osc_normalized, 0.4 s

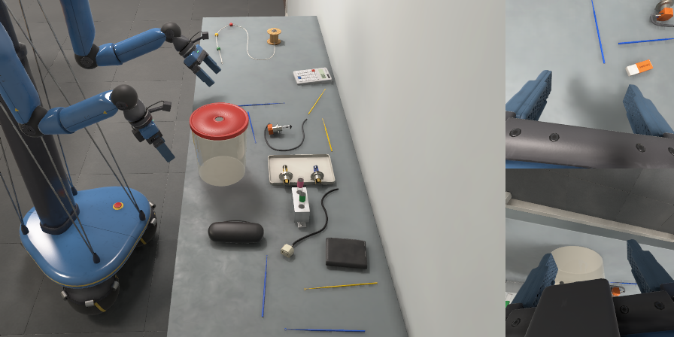R 508 -112 100, 35 19 -92, -67 74 -10, 94. L 507 345 103, 69 3 -73, 10 -99 5, 94. Base. Camera 1133 -1216 1096, -22 72 -66, 96 29 0

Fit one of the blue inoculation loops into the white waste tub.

[0.000, 0.000, 0.000, 0.000, 0.000, 0.000, -1.00, 0.216, -0.087, 0.004, 0.076, 0.059, -0.310, -0.15, 0.000, 0.000, 0.000]
